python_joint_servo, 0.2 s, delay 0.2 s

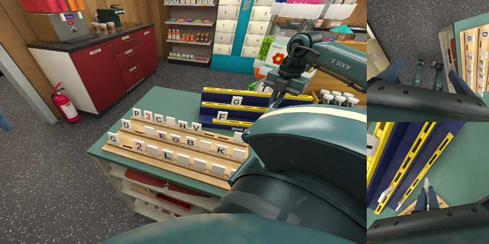R joints 87 121 -78 104 -86 98 76, 188 -608 167, 1 0 -100, -100 4 -1, 6. L joints 124 28 -100 90 -61 96 -119, 448 106 307, 0 0 -100, 0 -100 0, 110. Torso joints 343. Base. Head -43 41. Camera 91 -57 479, 55 -51 -66, -68 -73 0
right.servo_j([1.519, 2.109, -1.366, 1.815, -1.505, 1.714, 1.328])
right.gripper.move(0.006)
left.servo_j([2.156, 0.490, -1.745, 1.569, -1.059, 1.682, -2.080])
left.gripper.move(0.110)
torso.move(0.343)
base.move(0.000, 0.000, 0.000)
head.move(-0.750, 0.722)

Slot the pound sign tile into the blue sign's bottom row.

right.servo_j([1.480, 2.123, -1.365, 1.639, -1.521, 1.695, 1.854])
right.gripper.move(0.000)
left.servo_j([2.157, 0.489, -1.745, 1.567, -1.059, 1.683, -2.081])
torso.move(0.342)
